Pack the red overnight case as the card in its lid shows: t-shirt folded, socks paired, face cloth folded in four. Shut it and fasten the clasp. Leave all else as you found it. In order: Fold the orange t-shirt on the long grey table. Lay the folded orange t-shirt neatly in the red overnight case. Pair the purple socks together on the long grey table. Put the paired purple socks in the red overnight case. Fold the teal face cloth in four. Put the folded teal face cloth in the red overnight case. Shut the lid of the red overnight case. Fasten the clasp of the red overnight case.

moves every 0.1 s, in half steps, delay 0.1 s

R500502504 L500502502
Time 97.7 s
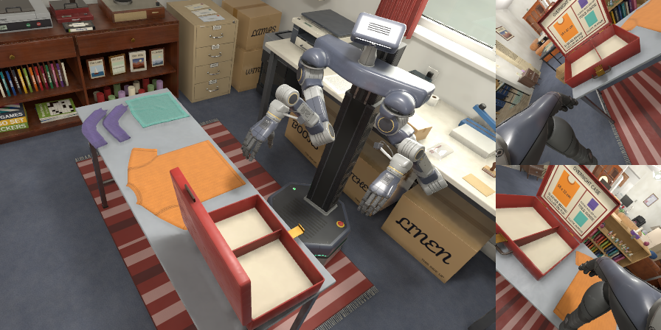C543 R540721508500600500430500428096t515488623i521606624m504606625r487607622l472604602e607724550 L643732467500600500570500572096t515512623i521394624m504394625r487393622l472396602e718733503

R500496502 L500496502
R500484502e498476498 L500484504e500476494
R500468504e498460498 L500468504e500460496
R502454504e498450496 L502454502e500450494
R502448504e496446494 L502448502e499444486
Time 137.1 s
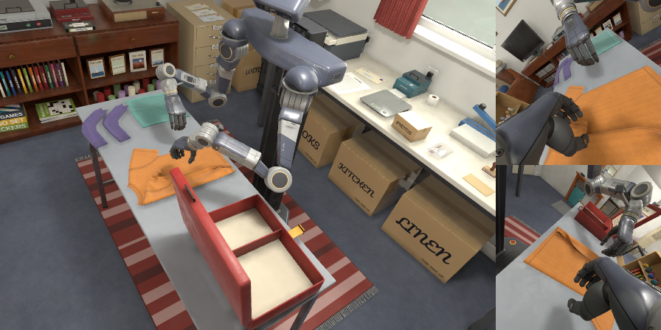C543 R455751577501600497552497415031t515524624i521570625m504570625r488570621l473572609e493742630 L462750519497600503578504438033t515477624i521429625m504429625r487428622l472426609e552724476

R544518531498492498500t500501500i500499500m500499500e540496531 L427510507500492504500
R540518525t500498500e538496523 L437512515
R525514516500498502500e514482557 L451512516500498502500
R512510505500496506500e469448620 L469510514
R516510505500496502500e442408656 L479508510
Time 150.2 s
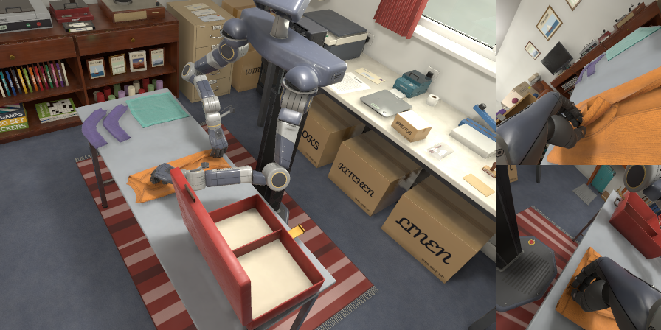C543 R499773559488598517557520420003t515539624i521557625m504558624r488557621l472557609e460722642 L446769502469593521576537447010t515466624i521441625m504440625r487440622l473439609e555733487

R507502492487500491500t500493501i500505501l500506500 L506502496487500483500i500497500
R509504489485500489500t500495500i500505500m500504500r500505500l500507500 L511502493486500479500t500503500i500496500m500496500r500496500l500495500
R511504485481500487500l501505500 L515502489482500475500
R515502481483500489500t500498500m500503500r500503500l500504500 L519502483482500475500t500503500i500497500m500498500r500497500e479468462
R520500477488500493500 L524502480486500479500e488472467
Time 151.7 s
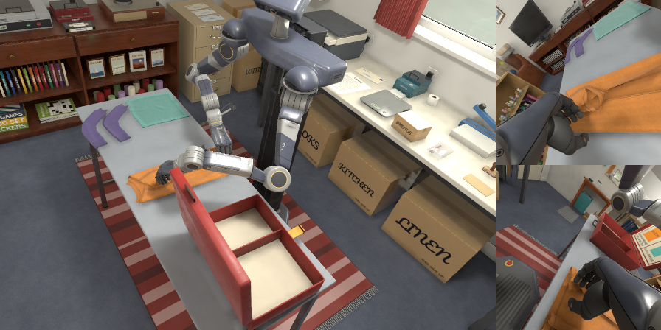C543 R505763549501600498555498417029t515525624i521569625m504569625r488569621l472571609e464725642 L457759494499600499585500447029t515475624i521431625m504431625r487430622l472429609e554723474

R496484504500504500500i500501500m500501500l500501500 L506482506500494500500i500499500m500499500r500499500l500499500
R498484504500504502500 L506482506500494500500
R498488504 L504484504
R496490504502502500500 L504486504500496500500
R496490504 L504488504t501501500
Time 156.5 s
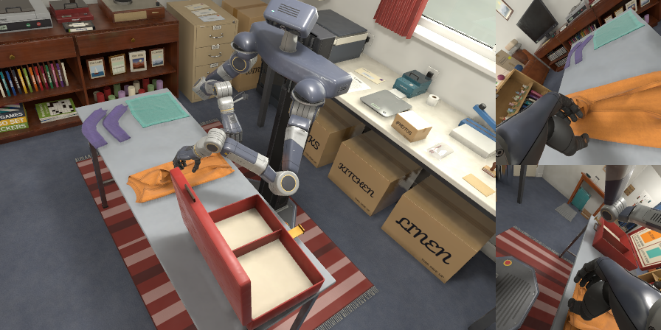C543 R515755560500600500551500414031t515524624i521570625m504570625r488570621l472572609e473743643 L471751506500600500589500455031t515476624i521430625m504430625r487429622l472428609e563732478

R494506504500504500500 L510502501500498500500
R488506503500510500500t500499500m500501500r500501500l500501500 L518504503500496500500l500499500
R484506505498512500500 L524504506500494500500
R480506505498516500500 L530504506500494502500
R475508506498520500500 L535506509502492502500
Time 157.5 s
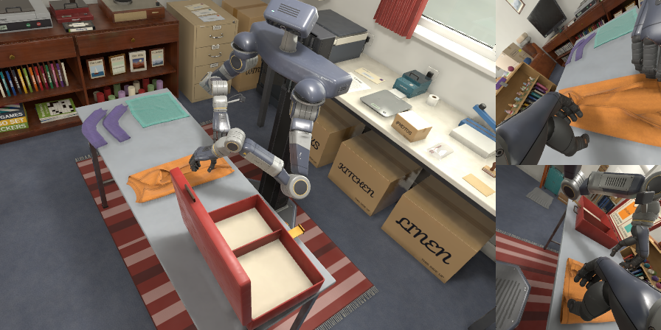C543 R502759562500600497517497402033t515523624i521571625m504571625r488572621l472574609e482742658 L489754512497600501595503468033t515477624i521429625m504429625r487429622l472426610e580743487

R475520510496530500500 L561522541500486502500
R479520508496526500500i500501500l500501500 L561526545500486502500
R481520509498524500500 L555530544500488502500
R485520507498520502500e511490519 L549530542500490500500e556516558
R490520505498518502500e501486518 L543530541500490500500e558496526
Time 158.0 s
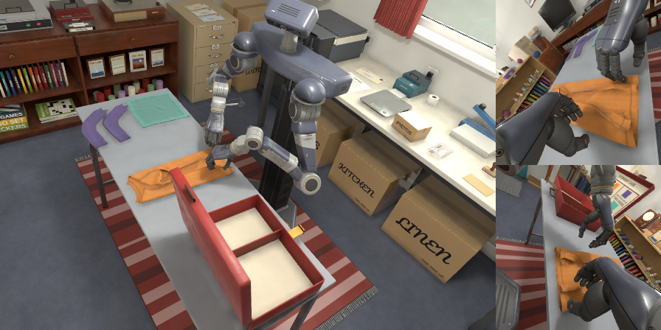C543 R496763564499600495492495400035t515522624i521572625m503572625r488572621l472574609e489740666 L504760524494600501598506480034t515478624i521428625m504428625r487428622l472426609e596753507

R492518505498516500500t500499500e499488514 L539530539502490500500t500501500l500499500e561476490
R494516504498514500500e499490510 L535528537502492500500e551464468
R498514504498512500500e497492508 L530526532500496500500e535464460
R500512504500510500500e494492506 L524520528500496502500e522472468
R500510504500508500500e492494503 L518518523e516480479
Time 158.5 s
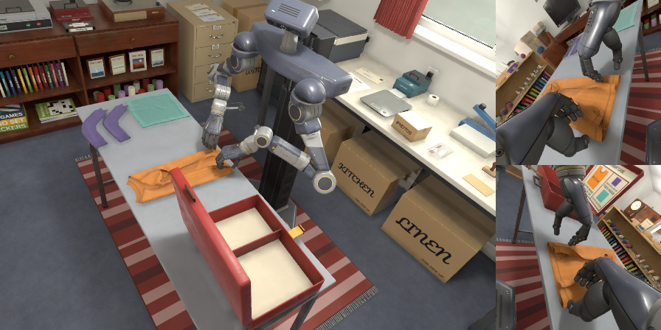C543 R494767565499600494480493402036t515521624i521572625m503572625r488572621l472574609e488737670 L512766533493600500599507487035t515478624i521428625m504428625r487428622l472425610e609744500

R502508502 L513512515502498500500e507490490
Le500498496
hold
hold
R502504502m501501500r500501500e492492503 L504506500i500499500m500499500r500499500e498494494
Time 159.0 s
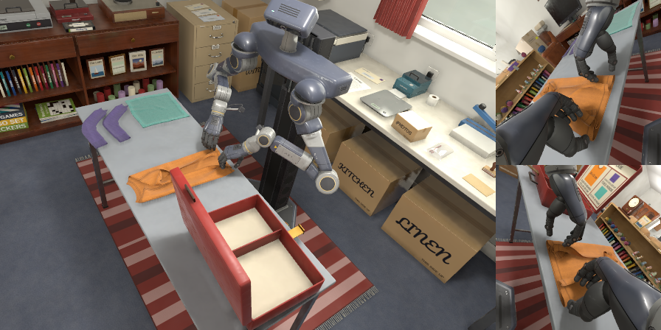C543 R494768565499600493478493403036t515521624i521572625m503572625r488572621l472574609e488736670 L514767535493600501599507488035t515478624i521428625m504428625r487428622l472425610e610743499

R502508504i500501500l500501500e486484505 L504508500t500501500l500499500e501488484
R502514506e485480509 L506512500500500502500e505482480
R501518508t500499500m500501500r500501500e485480511 L506518498e509480481
R501522508e487482509 L506520498500500502500e507482480
R502524504e488486505 L506522500500500502500e505484482
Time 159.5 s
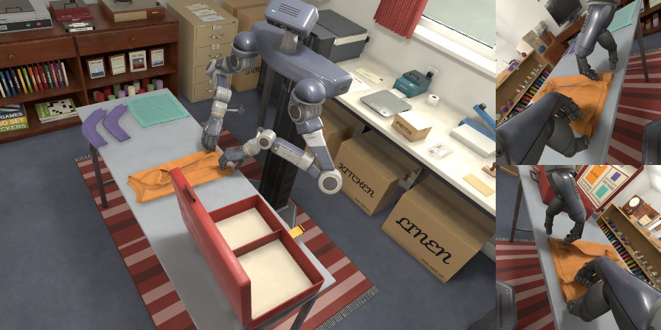C543 R494771567499600493478493403037t515521624i521573625m504573625r488574621l472575609e484731672 L515771534492600501599508488037t515479624i521427625m504427625r487427622l472424610e612738494

R500522502e486488501 L504522502e501486484
R502518502e486490501 L502520500e497488484
R502516502e492494499 L502516500e495490486
R502510500 L502512500e495490486
Li499499500
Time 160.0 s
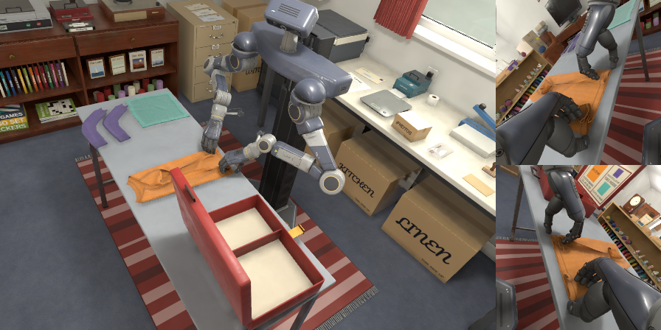C543 R494775567499600493478493403038t515520624i521573625m504573625r488574621l472575609e482729672 L515774535491600501599509488037t515479624i521427625m504427625r487427622l472424610e612734490

R500508500 Lm501499500
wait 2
Ri499501501 Lt501501501
Rt501502500r500495500l500495500 L500506500t501498500i500501500m500501500r500505500l500506500
R500508500t501510499i500496500m500498500 L498506500t501491498i500505499m500503499
R500508498t502517497i500492498m500496499r500495500 L496508500t502483497i500509499m500505499r500505500
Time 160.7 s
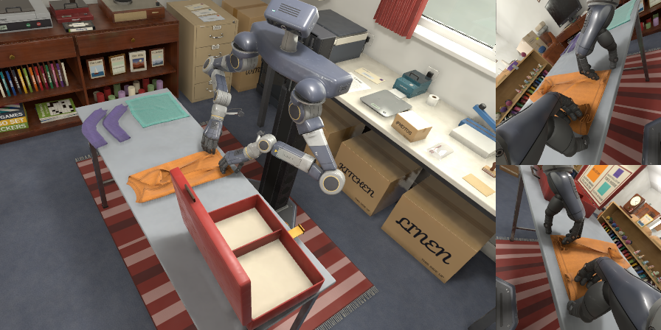C543 R494775567499600493478493403036t515521624i521572626m504573625r488570621l472572610e482729672 L515775535491600501599509488034t515477624i521428625m504428625r487430622l472429610e611734489

R498508496t502519496i500491498m500494499r500497500l500497500 L496506500t502482496i500509498m500505499
R498508496t501514496i500491498m500494499r500497500l500497500 L498506500t501487497i500508498m500504499r500503500l500502500
Rt500508498i500493499m500495500r500496500l500496500 L498506502t500492498i500508499m500504500r500504500l500504500
R500506500t500505499i500494499m500496500r500496500l500496500 L498504502m500504500r500504500l500504500
R500506498t500504499i500494499m500496500r500496500l500496500 Lt500497499i500506499r500503500l500504500
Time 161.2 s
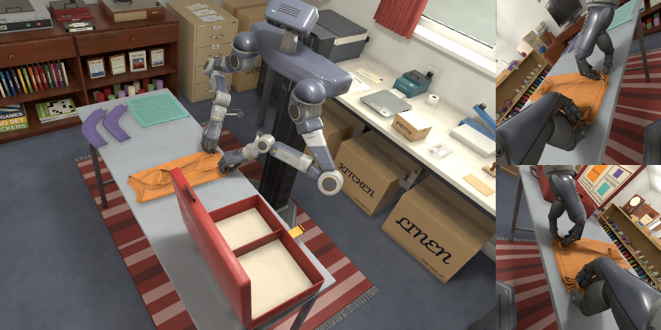C543 R494775565499600493478493403007t516541620i521563624m504565624r488565621l472567610e482731671 L513775535491600501599509488007t516458620i521437624m504436624r487436622l472433610e610736490

R500506498t500504499i500494499r500497500 L498506500t500496499i500506499m500503500r500504500l500504500
R500506498t500504499m500497500r500497500l501497500 L498506502i500506499m500503500
R500506498i500495499m500497500r500497500 L498504502t500496499r500503500l501503500
R500506498t501504499i500495499l500497500 L498504500i500505499m500502500r500502500
Rt501505499i500495499m500498500r500498500 L498506500t501495499i500505499m500502500r500502500l500502500
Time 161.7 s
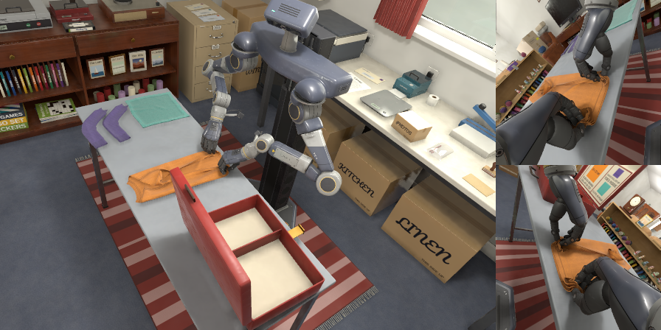C543 R493775564499600493478493403002t516543620i521559623m504560624r488560621l473562610e481732670 L512775535491600501599509488001t516457620i521441624m504440624r487440622l473438610e609736490

R498506498r500498500l500498500 L498506502m500502500r500502500l500502500
Rt500506498i499495499m500498500r500498500l500498500 L496506502t501494498i499505499m500502500r500502500
R500506498t500507498i499494499m500497500r500498500 L496506502t501493498i499506499m500502500r500502500l500502500
R500506496 L496506500m500502500r500502500
R498508496t501508497i500493498m500497499r500498500l500498500 L496506500t501492497i500506498l500502500
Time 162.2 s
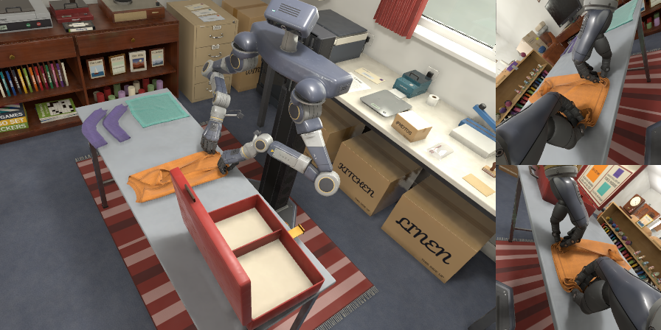C543 R493775563499600493478493403001t516542621i520558624m504559624r488557621l472559610e481733668 L511775535491600501599509488000t516457621i521442624m504443624r487443622l472441610e608737490

R498508498t501509497i500493498m500497499r500498500 Lt501491497i500507498m500502500r500502500l500502500
hold
L500506500
R500508500m500497499r500499500l500499500 Lt501490496i499508497m500502499r500502500l500501500
Ri500492498
Rt501510497 Ll500501500
hold
Rt501511496m500496499r500499500l500499500
Ri499491497
R498504500 L498504498
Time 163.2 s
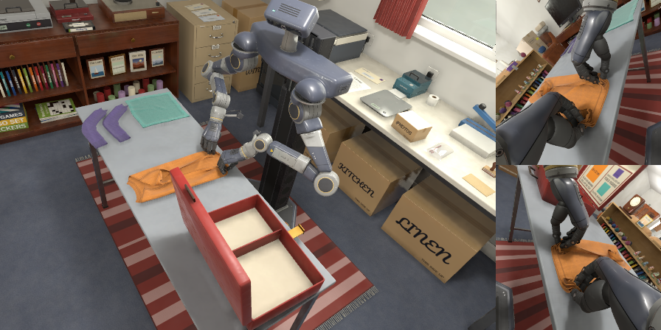C543 R493775563499600493478493403001t516542622i521558625m504558625r488554622l472556610e481733668 L511775535491600501599509488000t516457621i520442625m504445624r487447622l472444610e607738490

R496498498504500500500r500499500l501499500 L496496498498500496500
R494492498t501512496 L496490498498500494500
R496486496504500498500 L494484498500500494500
R496482498m501496499r500499500 L496482498500500496500
R496482496502500500500t501512495i500489496m501495498l500499500 L496484498498500496500
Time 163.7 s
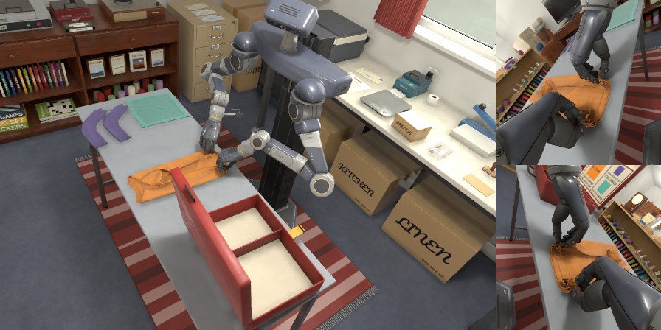C543 R492771562499600496478496403000t516543622i520559626m504557625r488553622l473555610e479734665 L509771534496600501599505488000t516457621i520442625m504445623r487447622l472444610e603740490

R492482495r500499500 L492484495
R490482493 L490482493
R488482493 L489480491
R487480489 L487480491
R483478489502500498500 L483478489502500500500
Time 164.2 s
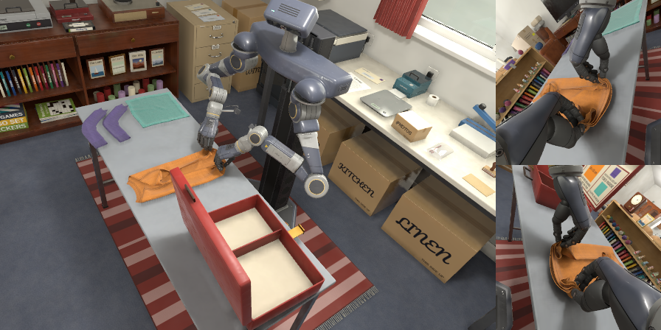C543 R488766559499600496478496402000t516543622i521559625m504557625r488552622l473554610e476735661 L506765532497600500599503488000t516457621i520442625m504445623r487447622l472444610e597743491

R479476486 L479476486
R475476484 L477476484500500498500
R473474482 L473474482
R471470482 L471472480
R469468482500500500500 L471470480500500500500
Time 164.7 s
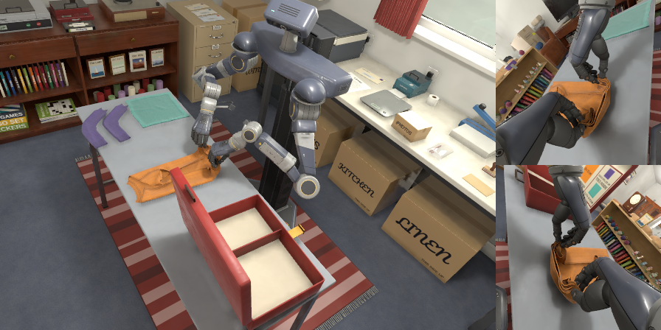C543 R481758555500600498478498402000t516543622i521559625m504557625r488552622l473554610e469735653 L499758527498600501599502488000t516457621i520442625m504445623r487447622l472444610e586744489

R469466480500500498500 L469466480
R467462480 L467462480502500498500
R466460477502500498500 L468458478
R464458475 L466456477
R462458475 L462458475
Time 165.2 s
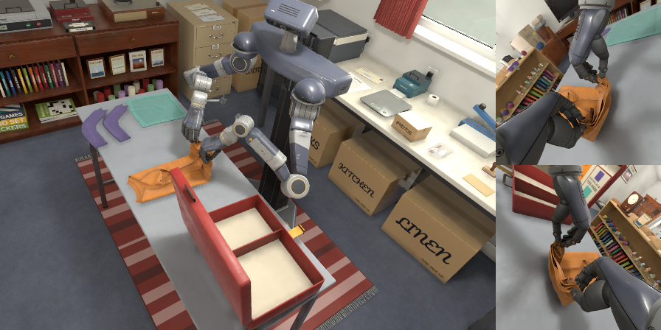C543 R472746548502600499478499402000t516543622i521559625m504557625r488552622l473554610e459729644 L490746521499600502599501488000t516457621i520442625m504445623r487447622l472444610e572737481

R460458475500500498500 L460460475502500498500
R458462473 L458462473
R454466469502500498500 L454466471502500498500
R450472466502500498500 L450472466502500498500
R447476464502502496500 L449476464502500496500
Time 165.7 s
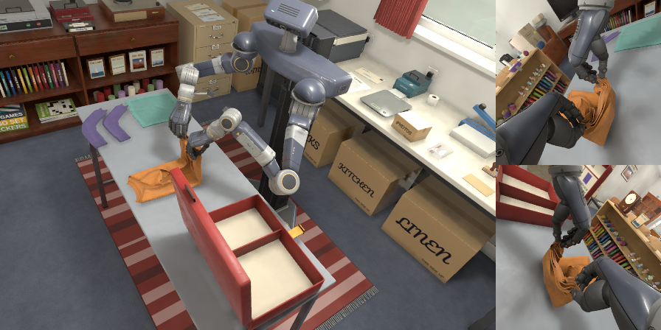C543 R459736540504600500478501402000t516543622i521559625m504557625r488552622l473554610e451720635 L477736513502600504599499488000t516457621i520442625m504445623r487447622l472444610e560727475

R445484464e478466466 L447484464e459458487
R444498466502500498500e482472469 L447498464502498498500
R446512466502500496500e488482469 L449512464502498496500
R450524466 L448524466502500496500
R450532468502500498500 L452532468
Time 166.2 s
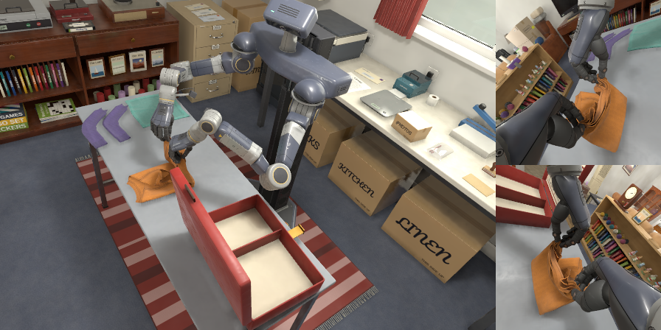C543 R444736530508600503478505403000t516543622i521559625m504557625r488552622l473554610e447715626 L462736503506600507599495488000t516457621i520442625m504445623r487447622l472444610e551720474

R454536471502500498500 L456536471502500498500
R460536473500500498500 L458538473
R462538473500500498500 L462538475
R464538475 L466538475500500498500
R467538480500500500500 L468536478
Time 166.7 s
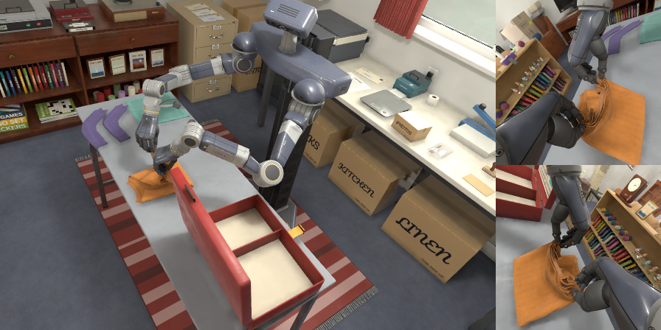C543 R432746522511599505478507403000t516543622i521559625m504557625r488552622l473554610e448716618 L450746495508599508599493488000t516457621i520442625m504445623r487447622l472444610e545720478

R469536482502500498500 L469534482502500500500
R471534482e498488472 L473534482
R475530482 L475532482500498500500
R477528484 L477530484
R479528486500500500500 L479528486500500500500
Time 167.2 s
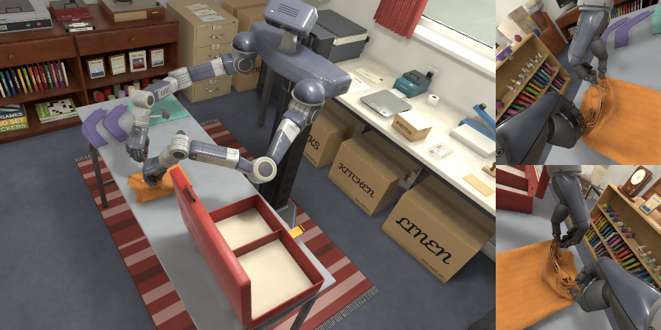C543 R424755516512599506478508403000t516543622i521559625m504557625r488552622l473554610e449715611 L442755490509599510599492489000t516457621i520442625m504445623r487447622l472444610e539720481

R481526487 L481526489
R483524489 L485522489500500500500
R487522491 L487520489
R489520491500500500500 L487520491500500500500
R489518491 L486518493
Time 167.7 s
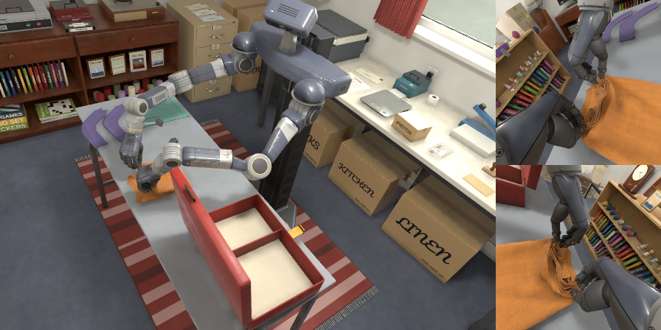C543 R419761513513599506479509403000t516543622i521559625m504557625r488552622l473554610e450716606 L437761486510599510599491488000t516457621i520442625m504445623r487447622l472444610e535719484

R488516493 L488518493
R488516493500500500500 L490516493
R490516493 L492516493500500500500
R492514493 L492514495
R494510498 L494512496
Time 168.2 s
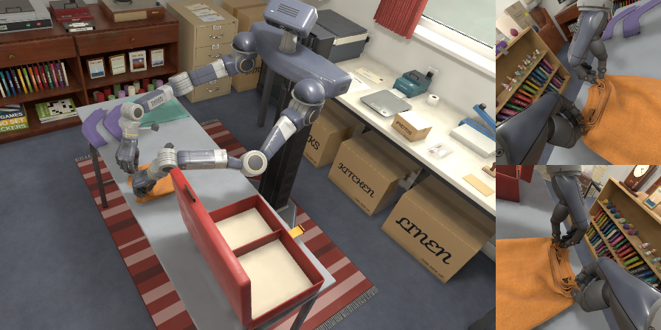C543 R416766511513599506479509403000t516543622i521559625m504557625r488552622l473554610e451715601 L434766484510599510599491488000t516457621i520442625m504445623r487447622l472444610e531718486

R498506500
hold
hold
hold
R500506502 L502506500500500498500
R498512502 L502512498
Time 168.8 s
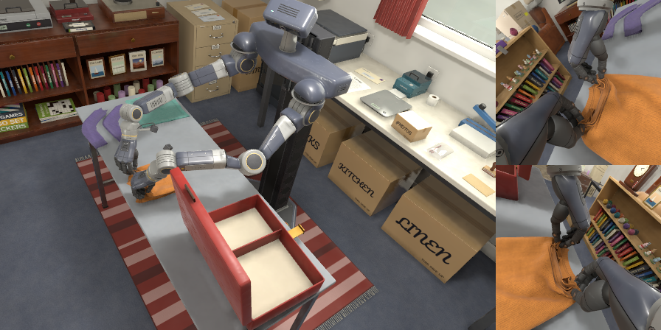C543 R415767511513599506479509403000t516543622i521559625m504557625r488552622l473554610e451716600 L434766484510599510599491488000t516457621i520442625m504445623r487447622l472444610e530717487

R498514500 L500514498
R500514500 L500514498
R500510500 L502510498
R498506500t501511496i500490497 L502508500
R498504498502500500500t500508497i500491497m500496499 L500506500
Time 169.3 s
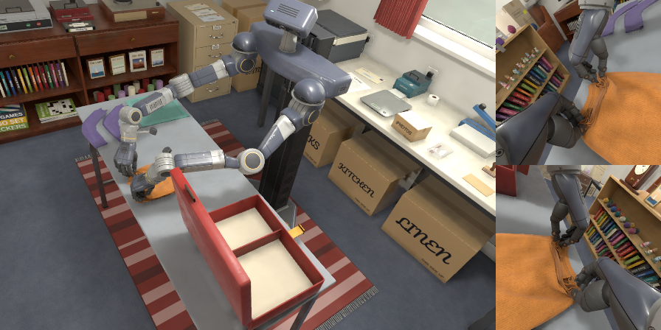C543 R414770510513599506479509403000t516543622i521559625m504557625r488552622l473554610e452716599 L433769483511599511599490488000t516457621i520442625m504445623r487447622l472444610e529718488

R500504496t500507498m500497499 L498504500498500500500t501490497
R502502496t499504498i499494498m500498499r500501500l500501500 L496502502t501494498i500506498m500500501r500498500l500499500
R500502496500500502500t499496500i499499499m500502499r500506500l500505500 L496500502498500500500t500504501i501500500m500496501r500494500l500495500
R500502496t499490502i500503500m500505500r500508500l500508500 L496500502498500500500t499511503i501497501m500494502r500492500l500492500
R498500494502500504500t499490502r500508500l500508500 L494500500496500502500t499513503i500496501m500493501r500492500l500494500
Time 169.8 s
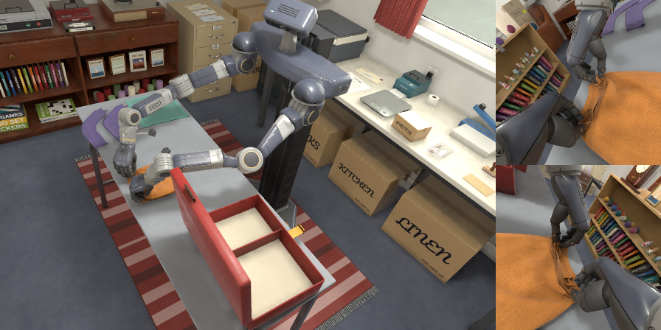C543 R414770509512599507479510403003t516540623i521558625m504557624r488555621l473557610e452715597 L432770483511599509599490488001t516458622i521441625m504443624r487443622l472441610e527717489

R491498491500500506500t499488501i500507500m500507501r500508500l501507500 L488500493496500504500t500513502i500493501m500493501r500493500l500493500
R483494489495500510500t500495500i500504500m500504500r500505500l500505500 L485496489493500508500t500506501i500497500m500497500r500497500l500496500
R484482493493500510500t500495500i500505500m500505500r500506500l500506500 L489484489493500510500t500505500i500496500m500496500r500495500l500494500e497486492
R490472499493500508500i500503500 L497472490493500508500t500502500r500497500l500497500
R494468506496498506500t500497500i500503500m500504500r500504500l500504500 L503464490496502506500t500503500i500496500m500496500r500496500l500496500
